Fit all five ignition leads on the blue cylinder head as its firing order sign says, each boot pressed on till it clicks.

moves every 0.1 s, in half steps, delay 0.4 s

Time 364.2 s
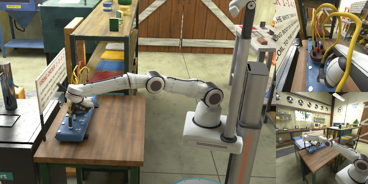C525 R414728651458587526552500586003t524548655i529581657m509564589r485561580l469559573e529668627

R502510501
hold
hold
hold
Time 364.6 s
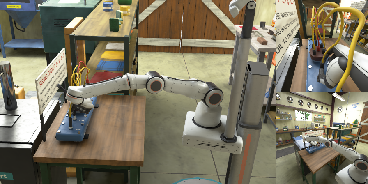C525 R414730650457587526552500586003t524548655i529581657m509564589r485561580l469559573e529668627

hold
R504506502
R504510502
R504514502
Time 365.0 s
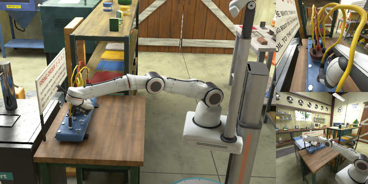C525 R414731650457587526552500586003t524548655i529581657m509564589r485561580l469559573e528669627

R504516502
R504520502
R504524502
R503526504
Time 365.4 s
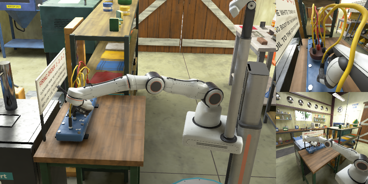C525 R414732650457587526552500586003t524548655i529581657m509564589r485561580l469559573e528669626

R504524502
hold
R504524502
hold
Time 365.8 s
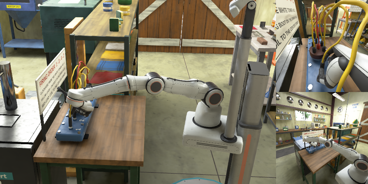C525 R414733650457586526552500586003t524548654i529581656m509564589r485561580l469559573e528669626

hold
R504518502t501510496i499490495
R504512502t499500500i500499500
R504508502t500499500i500501500
R504502502t500498500i501502500
R504496502t500498500i500502500
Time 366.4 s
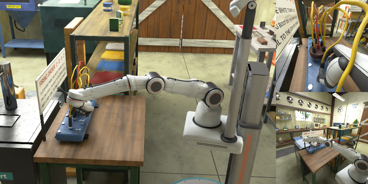C525 R414734650456586526552500586003t524548654i529581656m509564589r485561580l469559573e528669626

R504490502t500497500i500502500
R504490502t500491502i498510500m500499506r500497504l501498503
R504492502t500494500i497509500m500499508r501496505l500498504
R513488500t501498500m500499508r500497509l501497508
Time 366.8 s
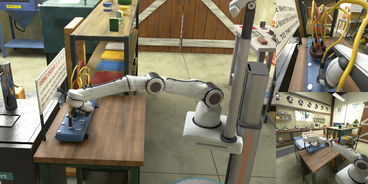C525 R414734650458587526552500586006t524546654i529583656m509564589r485561580l469559573e528669626

R524480497i498502500m499500508r500500506l501499504
R541472494t500501500m499499507r500500504
R556474496i499500500m500499506r500500503l501500502
R574472496r500499504
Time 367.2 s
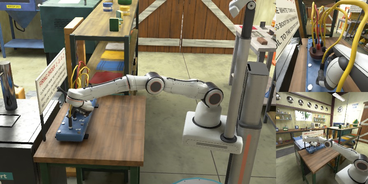C525 R414733650458587526552500586017t524539655i527591656m509563594r486558583l469558575e528669626

R586470495m500500502r500500503l500500502
R592468496499502497500r500500503l500500503
R593468494499500493500
R590462493499498488500
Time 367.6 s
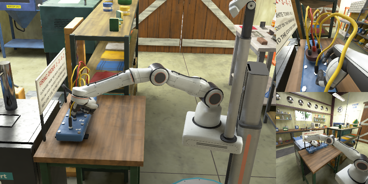C525 R422729649457586526551500586016t524540655i525593656m509562604r486557589l469556580e534654627

R582454489499498484500l501499501
R554438483
R523422474
R506414471501504503500
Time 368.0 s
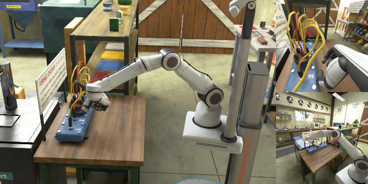C525 R441722648457587525551500586016t524540655i525593656m509562605r486557593l469556584e549633628

R504416471499504511500
R512430477499504511500
R521450486
R516474495
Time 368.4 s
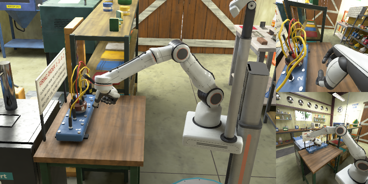C525 R453709644462589524549497587016t524540655i525593656m509562605r486557594l470555585e559624629

hold
hold
hold
R502498501499500502500
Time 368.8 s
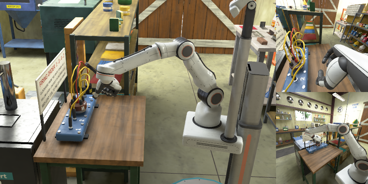C525 R455694638458587525551501586016t524540655i525593656m509562605r486557594l470555585e564621628

hold
R504498502
hold
hold
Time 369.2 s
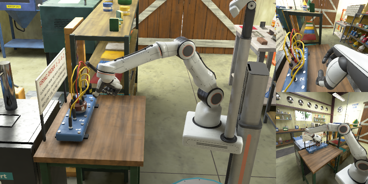C525 R456693638458587525552500586016t524540655i525593656m509562605r486557594l470555585e564620628

hold
hold
hold
hold
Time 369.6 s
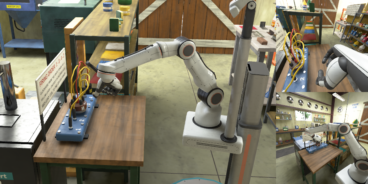C525 R456693638457587525552501586016t524540655i525593656m509562605r486557594l470555585e565620628

hold
hold
hold
hold
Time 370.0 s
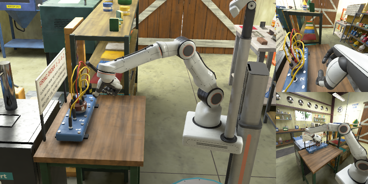C525 R456693638457587525552501586016t524540655i525593656m509562605r486557594l470555585e565620628

hold
hold
hold
hold
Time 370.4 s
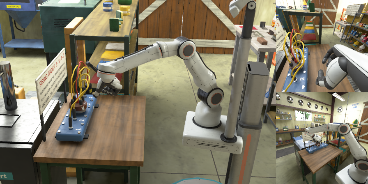C525 R456693638457587525552501586016t524540655i525593656m509562605r486557594l470555585e565620628

done
